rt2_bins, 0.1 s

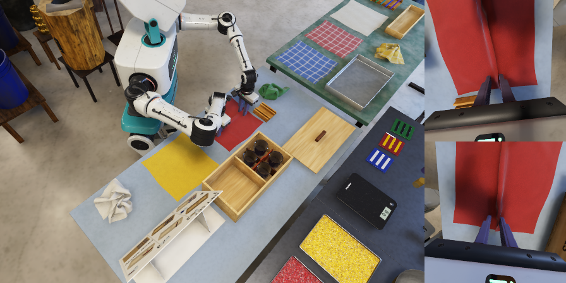R 360 -121 13, 0 0 -100, 76 -65 0, 24. L 492 34 13, 0 0 -100, -76 65 0, 23. Base. Camera 374 -951 1211, -2 54 -84, 100 9 4

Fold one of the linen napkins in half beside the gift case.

0 128 129 129 126 128 128 216 128 128 128 128 128 128 218 128 128 128
